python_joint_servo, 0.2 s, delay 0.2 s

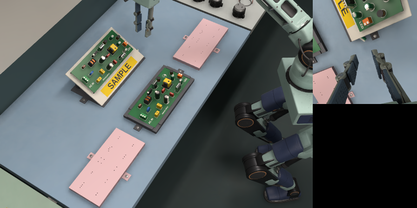R joints -137 -57 -113 49 -45 92 -46, 643 -170 100, 6 12 -99, 75 -66 -3, 35. Torso joints 211. Base. Camera 634 950 1158, -2 -59 -81, -100 4 0
arm.servo_j([-2.395, -1.001, -1.965, 0.858, -0.782, 1.613, -0.806])
arm.gripper.move(0.035)
torso.move(0.211)
base.move(0.000, 0.000, 0.000)

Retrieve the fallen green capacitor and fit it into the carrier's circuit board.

arm.servo_j([-2.440, -1.006, -2.004, 0.866, -0.809, 1.595, -0.910])
torso.move(0.210)
